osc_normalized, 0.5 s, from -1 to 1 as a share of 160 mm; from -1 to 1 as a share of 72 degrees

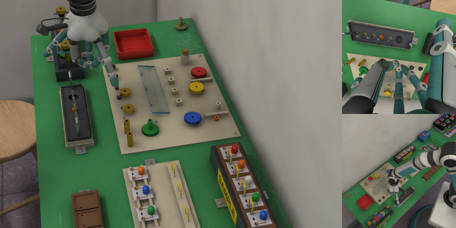R 480 94 113, 0 0 -100, 90 43 1, 8, tips 0 -12 147, 106 -34 135, 7 9 147, -7 9 147, -101 -33 138. Base. Camera 64 -922 904, 41 63 -66, 85 -53 1

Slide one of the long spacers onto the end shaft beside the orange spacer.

[-0.283, -0.113, 0.010, -0.001, 0.001, -0.159, 1.00, 0.000, 0.000, 0.000, 0.000, 0.000, 0.000, 0.000, 0.000, 0.000, 0.000, 0.000, 0.000, 0.000, 0.000, 0.000, 0.000, 0.000, 0.000]
